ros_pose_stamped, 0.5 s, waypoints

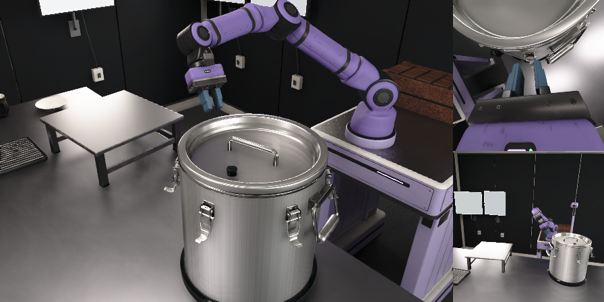R 981 -130 387, 16 60 -78, 97 -26 0, 21. Camera 1640 681 850, -57 -65 -50, -75 66 0
pose: {position: {x: 0.9811, y: -0.1298, z: 0.3871}, orientation: {x: -0.748, y: -0.576, z: -0.261, w: 0.201}}
gripper: {position: 0.0214}

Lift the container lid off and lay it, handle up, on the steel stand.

pose: {position: {x: 0.9819, y: -0.1157, z: 0.4265}, orientation: {x: -0.725, y: -0.619, z: -0.281, w: 0.111}}
gripper: {position: 0.0264}
